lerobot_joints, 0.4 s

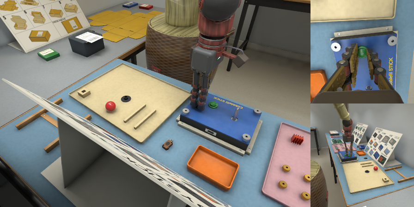R joints -48 8 38 100 0 34 131, 355 361 66, 0 -1 -100, -99 -14 0, 18. Torso joints 247. Camera 764 599 457, -51 -55 -66, -72 69 -1
{"j1.pos": -48.1, "j2.pos": 8.1, "j3.pos": 37.9, "j4.pos": 100.4, "j5.pos": -0.5, "j6.pos": 33.7, "j7.pos": 130.6, "grip.pos": 14, "t1.pos": 247.2}

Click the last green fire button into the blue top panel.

{"j1.pos": -48.0, "j2.pos": 7.4, "j3.pos": 37.9, "j4.pos": 100.9, "j5.pos": -0.4, "j6.pos": 33.8, "j7.pos": 130.4, "grip.pos": 21, "t1.pos": 247.5}
